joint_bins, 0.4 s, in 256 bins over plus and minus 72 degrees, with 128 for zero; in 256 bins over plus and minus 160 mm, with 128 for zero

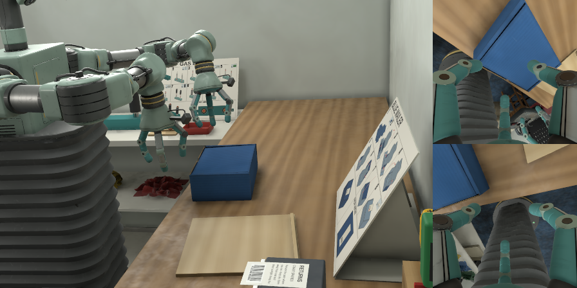R joints 93 32 -90 118 -122 103 13, 433 -92 148, 5 8 -100, -76 -65 -9, 86, tips 0 -51 147, 44 25 146, -44 26 146. L joints 85 46 -76 103 -119 99 10, 523 177 171, 12 -29 -95, 94 -27 20, 81, tips 0 48 147, 42 -24 147, -42 -24 147. Torso joints 344. Base. Camera 791 -1328 583, -17 94 -30, 99 14 -9

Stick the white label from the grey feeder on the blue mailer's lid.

119 169 134 139 123 96 97 104 128 140 128 118 122 128 139 122 128 135 114 118 108 116 135 135 94 128 115 128 118 134 128 139 134 128 128 128 128 128
